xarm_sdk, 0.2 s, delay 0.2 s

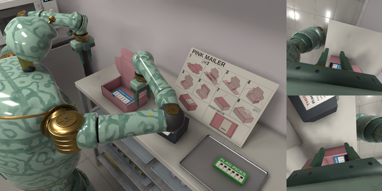R 472 -141 108, 0 2 -100, -100 0 0, 64. L 416 243 173, -1 0 -100, 100 -1 -1, 36. Base. Camera -44 -702 775, 52 56 -65, 73 -68 0
right.set_servo_cartesian([472.1, -140.9, 108.3, -179.8, 0.9, -90.3])
right.set_gripper_position(497)
left.set_servo_cartesian([415.9, 243.3, 173.1, -179.5, 0.2, 89.7])
left.set_gripper_position(278)
base.move(0.0, 0.0, 0.0)

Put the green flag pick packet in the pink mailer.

right.set_servo_cartesian([474.4, -242.2, 118.9, -179.7, 0.7, -89.3])
left.set_servo_cartesian([415.7, 243.4, 173.1, -179.5, 0.2, 89.7])
base.move(0.1, -0.1, 0.0)
